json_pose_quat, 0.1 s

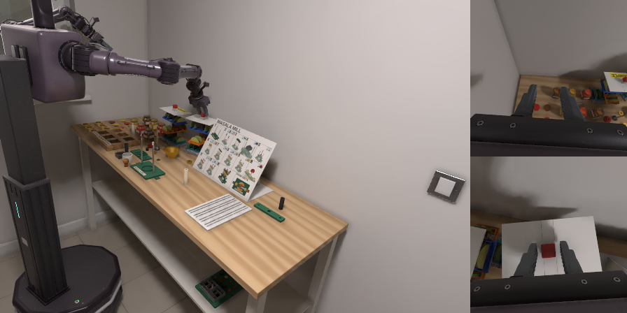R 702 -324 254, 50 1 -86, 3 -100 0, 35. L 619 366 526, 75 -23 -62, -30 -96 0, 37. Base. Camera -631 -1298 721, 80 44 -40, 52 -85 10
{"right": {"position": [0.702, -0.324, 0.254], "rotation": [0.004, -0.965, -0.014, -0.262], "gripper": 0.035}, "left": {"position": [0.619, 0.366, 0.526], "rotation": [0.067, 0.890, -0.134, 0.431], "gripper": 0.037}, "base": [0.000, 0.000, 0.000]}

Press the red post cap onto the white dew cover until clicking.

{"right": {"position": [0.701, -0.324, 0.255]}, "base": [0.000, 0.000, -0.001]}
